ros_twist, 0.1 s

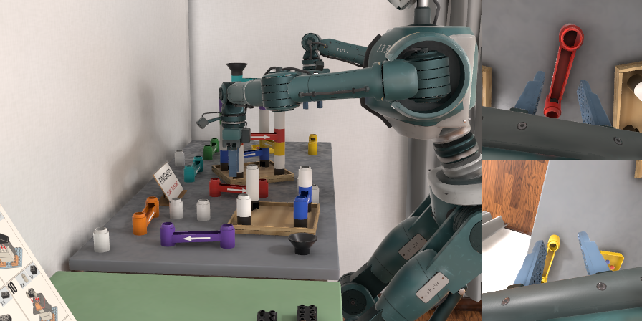R 287 -592 184, -3 6 -100, 86 52 0, 45. L 493 -101 73, 0 0 -100, 2 -100 0, 45. Base. Camera 269 1616 486, 12 -97 -22, -99 -12 -1

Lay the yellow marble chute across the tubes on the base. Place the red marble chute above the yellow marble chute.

right_twist: {linear: {x: 0.001, y: -0.221, z: -0.080}, angular: {x: -0.10, y: -0.05, z: -0.86}}
right_gripper: {position: 0.045}
left_twist: {linear: {x: 0.000, y: 0.000, z: 0.000}, angular: {x: 0.00, y: 0.00, z: 0.00}}
left_gripper: {position: 0.045}
cmd_vel: {linear: {x: 0.000, y: 0.000}, angular: {z: 0.00}}
